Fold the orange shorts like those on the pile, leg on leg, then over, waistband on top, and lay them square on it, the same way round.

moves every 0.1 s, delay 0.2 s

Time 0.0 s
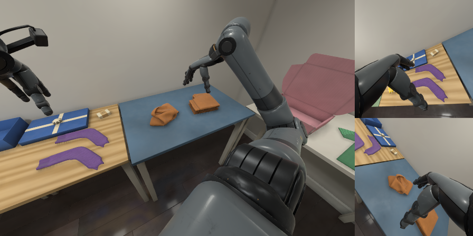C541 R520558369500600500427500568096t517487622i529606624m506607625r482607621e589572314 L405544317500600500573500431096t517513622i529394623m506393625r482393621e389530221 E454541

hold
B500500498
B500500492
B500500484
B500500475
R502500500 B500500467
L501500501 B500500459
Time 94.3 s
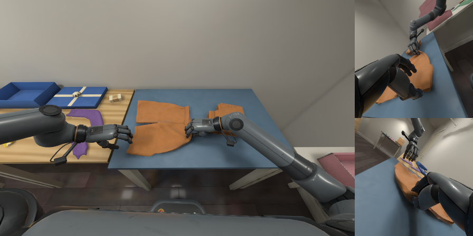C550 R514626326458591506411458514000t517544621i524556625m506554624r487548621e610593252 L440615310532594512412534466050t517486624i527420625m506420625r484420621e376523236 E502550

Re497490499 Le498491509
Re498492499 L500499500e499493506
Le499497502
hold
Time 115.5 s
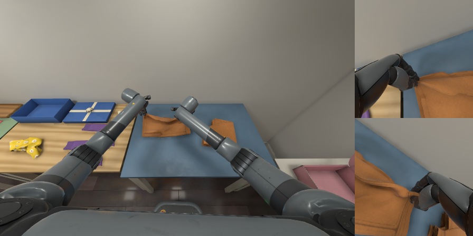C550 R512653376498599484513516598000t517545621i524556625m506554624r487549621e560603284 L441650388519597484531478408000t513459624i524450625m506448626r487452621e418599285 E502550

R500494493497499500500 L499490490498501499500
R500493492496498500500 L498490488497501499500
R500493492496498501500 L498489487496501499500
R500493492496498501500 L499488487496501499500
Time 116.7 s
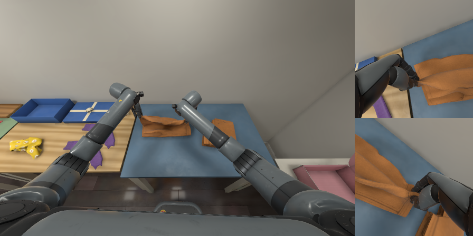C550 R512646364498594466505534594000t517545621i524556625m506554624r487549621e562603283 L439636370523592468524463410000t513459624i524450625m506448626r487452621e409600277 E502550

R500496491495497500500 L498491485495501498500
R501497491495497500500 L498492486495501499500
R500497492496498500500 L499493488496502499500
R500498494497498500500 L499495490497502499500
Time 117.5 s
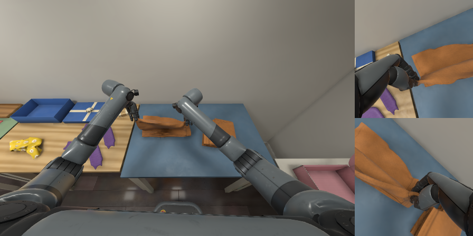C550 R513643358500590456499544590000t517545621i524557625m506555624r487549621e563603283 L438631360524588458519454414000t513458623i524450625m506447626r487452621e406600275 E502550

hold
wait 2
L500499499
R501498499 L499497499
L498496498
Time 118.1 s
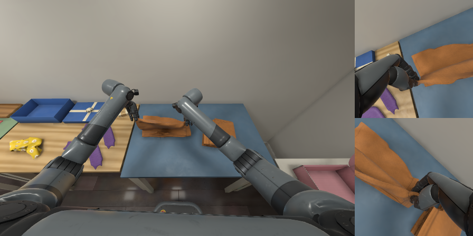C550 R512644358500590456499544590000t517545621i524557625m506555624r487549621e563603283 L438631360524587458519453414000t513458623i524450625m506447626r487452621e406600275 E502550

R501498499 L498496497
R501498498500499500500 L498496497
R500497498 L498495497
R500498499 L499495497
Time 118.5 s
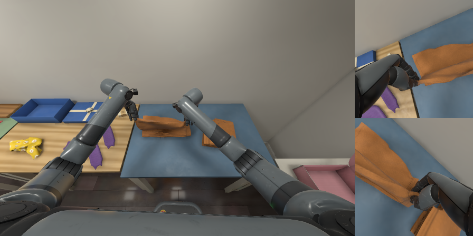C550 R513643358500590456499544590000t517545621i524557625m506555624r487549621e563603283 L437629359524587458519453414000t513458623i524450625m506447626r487452621e405599274 E502550

R500498499 L499495498e495497499
R501497499 L498495498
R501497499 L498495498
L498497498
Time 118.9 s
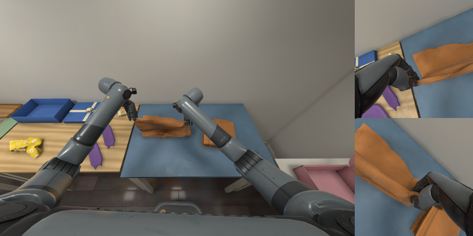C550 R513641357500590456498544590000t517545621i524557625m506555624r487549621e563603283 L437627358524587458519453414000t513458623i524450625m506447626r487452621e404598274 E502550

R501500499
hold
hold
hold
hold
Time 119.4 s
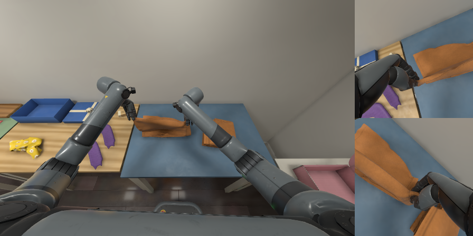C550 R513641357500590456498544590000t517545621i524557625m506555624r487549621e564603283 L436626358524587458519453414000t513458623i524450625m506447626r487452621e403598274 E502550

R500501502 L500502503501499500500
R500503504500501500500 L500506507
R500504505500502500500 L500508509501499501500
R500505506501502500500 L500509510501499501500
R500505507501502500500 L500510511502498501500
R500506507501502500500 L500511512
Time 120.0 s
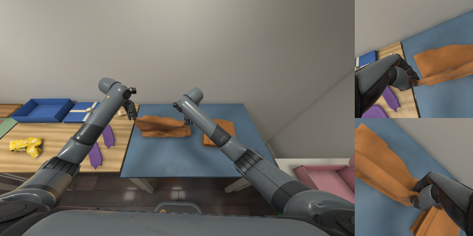C550 R513643359500590456500544590000t517545621i524557625m506555624r487549621e563603283 L436629361524588459521454414000t513458623i524450625m506447626r487452621e405598275 E502550

R500506507501503500500 L500511512502498500500
R500507507501503499500 L500512513502498500500
R501507508501503499500 L500513513502498501500
R500507508501503500500 L501513514502498501500
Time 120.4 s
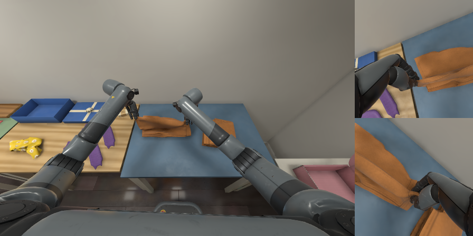C550 R513645362498590457504543590000t517545621i524557625m506555624r487549621e561602285 L436634366525589462523456413000t513459623i524450625m506447626r487452621e407598277 E502550

R500506508501503500500e501495505 L501513514503498501500
R501507508501503500500e503493506 L500514514503498501500
R502507508501503500500e502494505 L500514514503498501500
R500507508502502500500e500495505 L501514515503499502500
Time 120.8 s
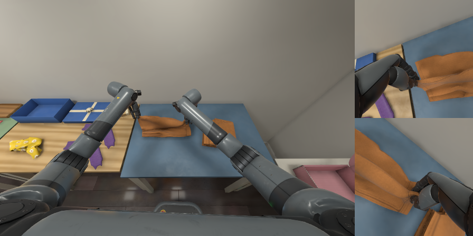C550 R513648366497591459508541591000t517545621i524557625m506555624r487549621e561600287 L436640373525590465526459413000t513459623i524450625m506447626r487452621e410598280 E502550

R500507508501502500500e498496504 L501514514502499502500
R500507507501503500500e496497504 L500513514502498502500
R500507507501503500500e497496504 L500513513503498502500
R500506507501502500500e499495505 L500513512
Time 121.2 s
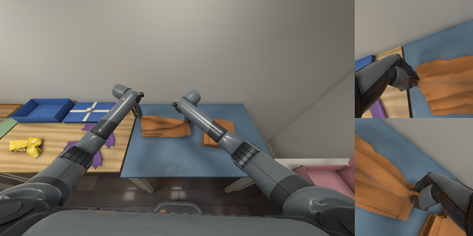C550 R513652369495591460511540591000t517545621i524557625m506554624r487549621e560598289 L436646379523592468529462412000t513459623i524450625m506447626r487452621e414597284 E502550

R500506506501502500500e500495505 L500512512503499501500
R501506506501503500500e499495505 L501511512503499501500
R501505506501502500500e498496503 L501510510502498502500
R500504505501502500500 L500510509502498502500
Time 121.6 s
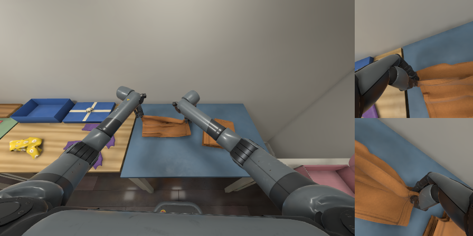C550 R513655372494592461515539591000t517545621i524557625m506554624r487549621e559596291 L436652385522593472531466411000t513459623i524450625m506447626r487452621e418596287 E502550

R500504504501502500500 L500509508
R500504504 L500507508502499501500
R500502502501501499500 L500505504
hold
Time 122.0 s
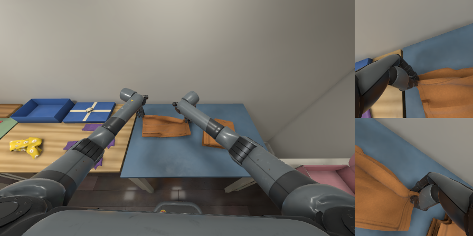C550 R513657374493592462517538591000t517545621i524557625m506554624r487549621e558595292 L436656389521594474534468411000t513459623i524450625m506447626r487452621e421595290 E502550

R500500500500500500500
R501500500 L500499500
hold
hold
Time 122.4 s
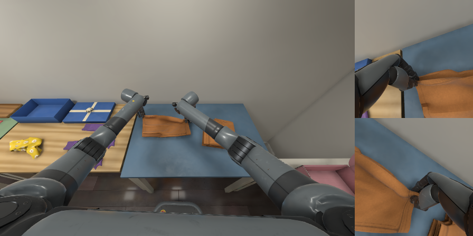C550 R513657375493593463518538591000t517545621i524557625m506554624r487549621e557595292 L436657390520595475534469411000t513459623i524450625m506447626r487452621e421595290 E502550

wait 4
R500501501 L500501501
R500502502499500500500 L500503502499500499500
R500503503 L500504503498500499500
R500503504499500501500 L500504503
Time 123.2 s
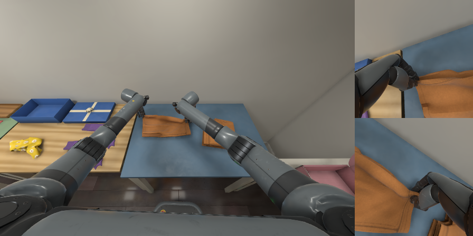C550 R513658375493592462518538591000t517545621i524557625m506554624r487549621e557594292 L436657390521595475534469411000t513459623i524450625m506447626r487452621e422595291 E502550

R500503504499500501500 L500504503499500500500
R500503503 L500503502499500499500
R500502502499501500500 L500502501
L500501500499500500500
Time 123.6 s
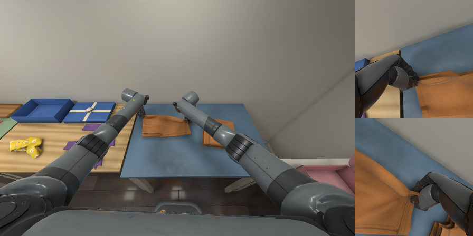C550 R513659377492592461517540590000t517545621i524557625m506554624r487549621e554593294 L437659391522594473534467412000t513459623i524450625m506447626r487452621e424593293 E502550

R500499500500500500500 L500500500
hold
hold
hold
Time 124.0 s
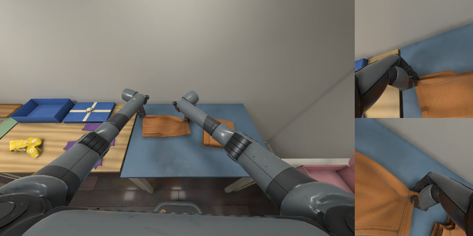C550 R513660377492591460518541590000t517545621i524557625m506554624r487549621e554592294 L437660391522593472533466412000t513459623i524450625m506447626r487452621e425593294 E502550

hold
Rt504524488m500490495r500501500 Lt508466483
Rt502513494i499489495m500497497r499506501 Lt506479490i499509495m500505495r499494501
Rt500493501i500503499m500508500r499514501 Lt504502498i501492499m500492498r499486501
Rt500480503i501512500m500512500r498518501 Lt504517500i502482500m500487499r498483501
Rt500477503i501513500m500515500r499512499 Lt504520500i502483500m500484499r499488500
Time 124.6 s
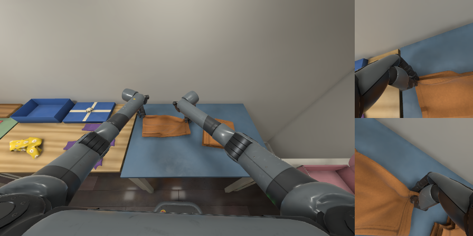C550 R513660377492591460518541590000t517545621i524558625m506555624r487552621e554592294 L437660391522593472533466412000t513458623i524449625m506446626r487449621e425593294 E502550

Rt500481502r499508499 Lt502518501i502484500m500487500r499492499
Rt499492501i500504500m500505500r500505499 Lt500507500i501494500m500494500r499493499
Rt500499500
Rt500501500m500499500 Lm500501500
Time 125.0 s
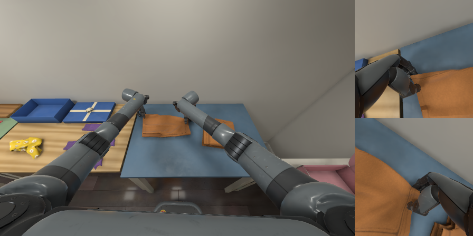C550 R513660377492591460518541590031t517523623i526570625m506571624r486567621e554592294 L436660391522593472534466412031t517477623i526430624m506430624r486434621e425593294 E502550

hold
hold
Rt500499500i500501500m500501500r500501500 L500499501m500499500r500499500
R500496502501500500500 L499495503502501500500
R500491505503500499500t500498500i500502500m500503500r500502500 L498491505503501501500t500502500i500498500m500498500r500498500
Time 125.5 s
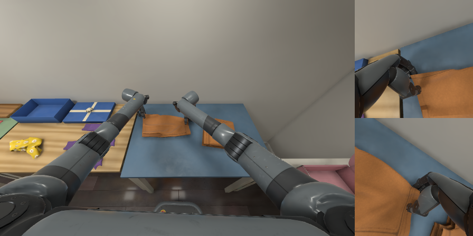C550 R513659377492591460518541590031t517523623i526570625m506570624r485570621e554592294 L436659391522593472534466412031t517477623i526429624m506430625r485429621e425593294 E502550

R501488506504500499500r500502500 L497488505504500502500m500498500
R502487505504499499500t500497500i500503500m500503500r500503500 L498486505504500502500t500503500i500497500m500497500r500497500
R502485503505497499500 L498485502505502502500
R501484500507495499500t500497500i500503500m500502500r500503500 L499484499506504502500t500503500i500497500m500497500r500497500
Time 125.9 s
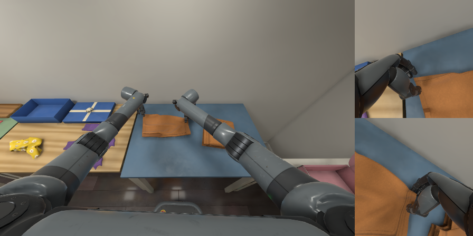C550 R513655379493593465518536592035t517521623i526573625m506573624r485573621e556592294 L435655394520595477534471410035t517479623i526428624m506427625r485427621e423593293 E502550

R501484497508493500500 L498485496506505503500
R502484496508492500500t500497500i500502500m500502500r500502500 L497484495506505503500t500503500i500497500m500498500r500498500
R503485496508492499500r500502500 L497485493506505503500
R503486494507492499500t500498500i500502500m500502500r500502500 L496486492506505503500t500502500i500498500m500498500r500498500
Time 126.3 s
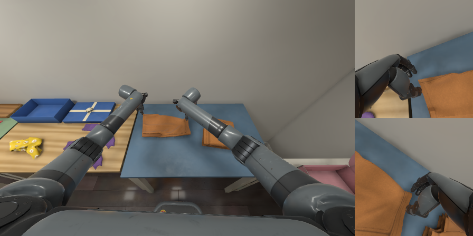C550 R514648379497597476509525597040t517518623i526576625m506575624r485576621e563595291 L434648393514598484528481406041t517482623i526425624m506424625r485424621e417595288 E502550

R502488493506493499500m500502500 L496488491505505502500
R502490494505495500500 L497489491504504502500
R501495496503497500500 L499494494
L500498498500501500500
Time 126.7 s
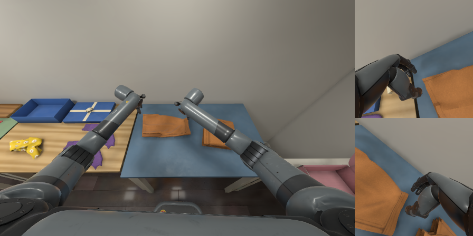C550 R515643377500599485499515599044t517517623i526577625m506578624r485577621e570598287 L433642390509599492522490403044t517483623i526423624m506423625r485423621e411597282 E502550

hold
R500500501 L500501501
R501499500 L501500500
R506496496501498500500 L503498497500503500500
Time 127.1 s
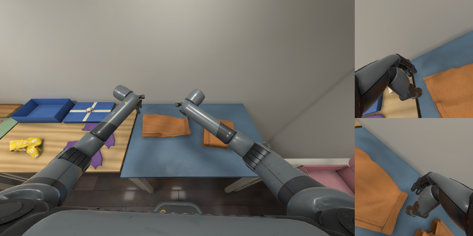C550 R515642377500599486498514599044t517517623i526577625m506578624r485577621e570598287 L433642389509599492522490403044t517483623i526423624m506422625r485423621e411597281 E502550

R512494493502495501500t500499500r500501500e518500493 L505496496501507501500t500501500
R516493492502494501500 L507495495501509501500
R518493491502494501500 L508495494500509501500
R517492491503493501500 L509495494500510500500
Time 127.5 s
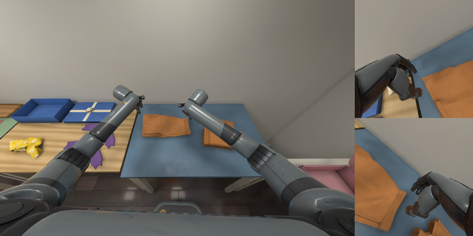C550 R520640375500599489493511599045t517516623i526577625m506578624r485578621e576598284 L435641388508599492513491401045t517484623i526423624m506422625r485423621e410597281 E502550

R518492491503493501500t500499500i500501500m500501500 L510495494500511500500i500499501m500499500r500499500
R519491490503493501500 L511495494501512501500
R520491489503492501500 L512496494501512501500t500501501i500499500
R520491489503492501500 L514496493500512500500
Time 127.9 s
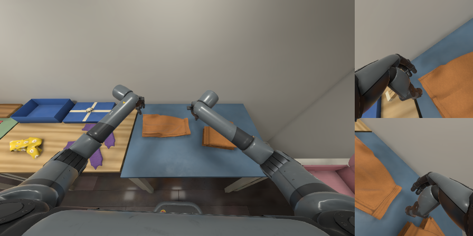C550 R528637371500600494482506598046t517515623i526578625m506578624r485578621e586599278 L439639385505599491497491400046t517484623i526422625m506422625r485422621e408597280 E502550

R520491489503491502500i500501500r500501500 L515496493500513501500r500499500
R520491489503491502500 L516496493501513501500
R520492488504491501500t500499500m500501500 L518497493501514500500t500501500m500499500
R520492487504491501500 L519498493501514501500
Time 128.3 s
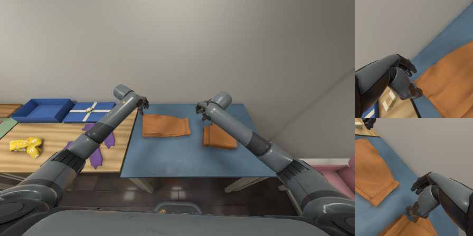C550 R537632366498600500468500595047t517515623i526579625m506579624r485579621e596597270 L446637382502600492476492403047t517485624i526421625m506421625r485421621e407596279 E502550

R520492487504490502500r500501500 L520498493501514501500i500499500
R519493487504490502500 L521497493500515501500
R519494487504490502500t500499500i500501500 L522498492500515501500r500499500
R518494487504490502500 L522499492501515501500
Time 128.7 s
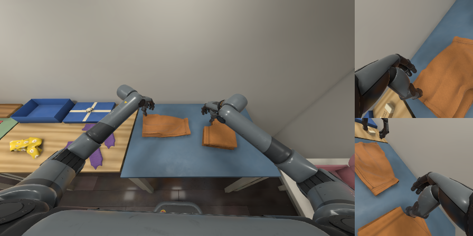C550 R545629361496600505456493589048t517514623i526579625m506580624r484580621e605594262 L454637380498600493458493410048t516486624i526421625m506421625r485421621e407596280 E502550

R516495486504490501500m500501500r500501500 L523500492501515500500t500501500i500499500m500499500
R515496485503490502500 L524500492500515500500
R515497486503490503500t500499500i500501500 L525500492500515501500r500499500
R514498486503490503500 L526501493499515502500
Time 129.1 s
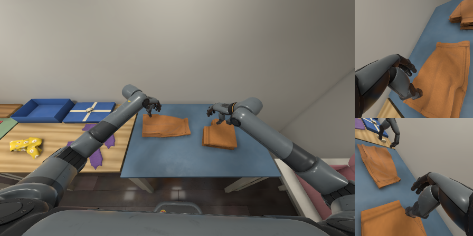C550 R552627355492599511443487581049t516514623i527580625m506580624r484580621e613588253 L464636376496600494438493422050t516486624i527420625m506420625r484420620e408595282 E502550

R514498486503490503500 L527503493499515502500i500499500m500499500
R513498487502490504500 L528503494499514501500
R512498487502491504500t500499500i500501500m500501500r500501500 L530504494499514501500t500501500r500499501
R512498488502491503500 L530505494499513502500
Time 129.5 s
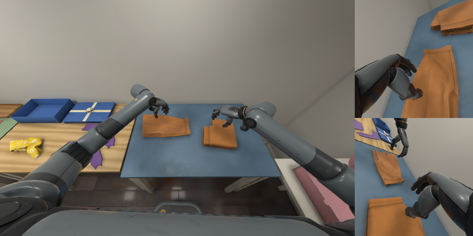C550 R558626348484598514431479569051t516513623i527580625m506580624r484580621e619582246 L477638373492599495421490439051t516487624i527419625m506419625r484419620e413594287 E502550

R511498488502491503500 L531506494499513502500m500499500r500499500
R510499489502491504500 L531507495499513501500
R510499489502491504500i500501500m500501500r500501500 L531507495499513501500t501501500i500499500
R509499489502492503500 L530507495499512501500
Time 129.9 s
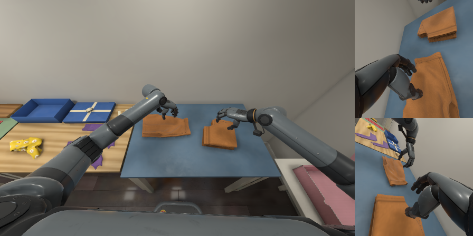C550 R562625344478596515425473560052t516512623i527581625m506581624r484581621e621579241 L489640371488599495412487454052t516487624i527419625m506418625r484418621e421593292 E502550

R508499489502492503500t500499500 L530507495500511501500
R506500490502492503500 L529507496500511501500
R506500491502493502500e500501496 L528508496499511501500
R505500491501493502500e501499497 L526507497499510501500
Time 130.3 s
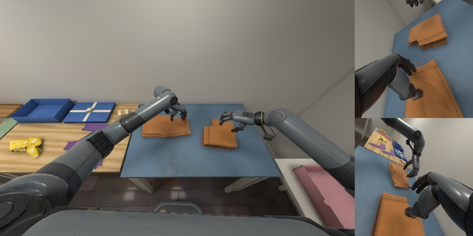C550 R565625339471594516419467548053t516512623i527582625m506582624r484582621e621580237 L503644369485599496405485473053t517488624i527418625m506418625r484418621e431592296 E502550

R505499492501494502500r500501500 L525507497500509501500t500501500i500499500m500499500r500499500
R504500492501494502500 L524506497500508501500
R503500493501495502500 L521506496500507501500
R501500496501497502500 L513504498
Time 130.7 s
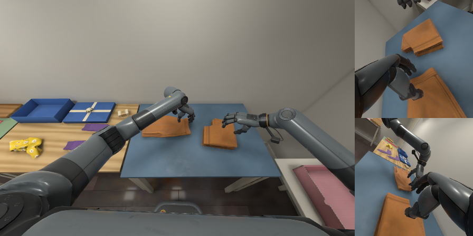C550 R567624336468593515416464541054t516512623i527582625m506582624r484583621e621580235 L513646368483599497403483484054t517488624i527418625m506418625r484418621e441589300 E502550

L504501499500502500500
hold
hold
hold
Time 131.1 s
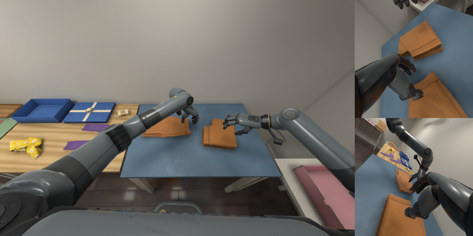C550 R567624335465593515416462538054t516512623i527582625m506582624r484583621e621581235 L516647367483598498402482489055t517489624i527418625m506417625r484417621e444588300 E502550

hold
L501506501t500498500i500501500m500501500r500503500
L501513502500502499500t500490499i500505500m500503500r501506500
L502518502500503499500t500495500m500505500r500505500
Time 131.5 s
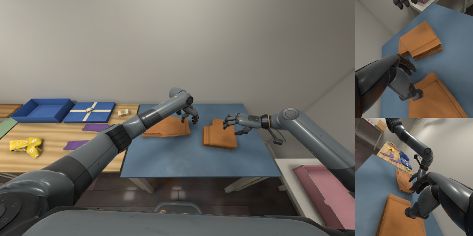C550 R567624335465593515416462538054t516512623i527582625m506582624r484583621e620581235 L516648367483598498402482489054t517489624i527418625m506418625r484418621e445589300 E502550

L502519502500503499500t500496500i500505500m500505500r500505500
L502517503501503499500t500497500i500505500m500505500r500505500
L502514502501503499500i500505500m500505500
L501509501i500502500m500501500
